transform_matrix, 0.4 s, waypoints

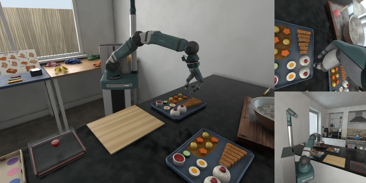R 487 481 150, 8 -44 -89, 16 89 -42, 11, tips 15 29 124, 15 66 126, 6 43 74. Base. Camera 1297 139 523, -91 4 -42, 5 100 -1
matrix: -0.984 0.162 0.078 0.487 0.112 0.891 -0.441 0.481 -0.141 -0.425 -0.894 0.150; gripper: 0.011; thumb: 0.015 0.029 0.124; index: 0.015 0.066 0.126; middle: 0.006 0.043 0.074
base: 0.000 0.000 0.000

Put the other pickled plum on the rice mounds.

done
